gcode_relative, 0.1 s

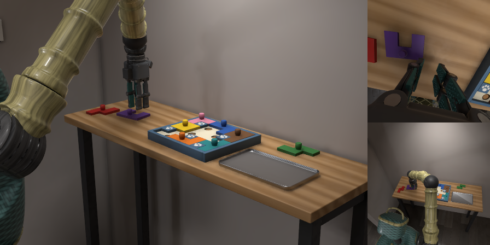R 743 59 74, 0 -1 -100, -14 -99 1, 32. Base. Camera -530 -1276 597, 71 63 -31, 66 -75 -1

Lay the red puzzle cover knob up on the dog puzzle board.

G91 G1 X-0.7 Y24.7 Z0.2 A0.0 B-0.1 C-0.3 S32.3
